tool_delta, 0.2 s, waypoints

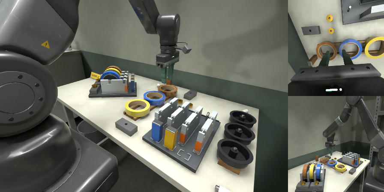R 110 219 591, 6 100 5, -68 8 -73, 40. Base. Camera 331, 0 46 89, 100 -1 0

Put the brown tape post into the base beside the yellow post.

R436387519499500499500 B500500500
